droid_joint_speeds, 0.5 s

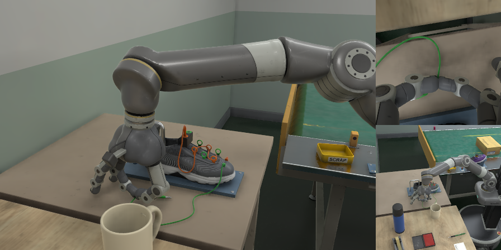R joints -3 48 44 57 -65 97 9, 713 274 24, 10 0 -100, 100 2 10, 0, tips 0 -11 157, 30 94 176, 0 7 160, -30 94 176. Torso joints 540. Camera 279 761 452, 49 -79 -37, -85 -53 1

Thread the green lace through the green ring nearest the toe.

[0.06, -0.05, 0.13, 0.21, 0.06, -0.14, -0.50, 1.00, 0.000, 0.000, 0.000, 0.000, 0.000, 0.000, 0.000, 0.000, 0.000, 0.000, 0.000, 0.000, 0.000]
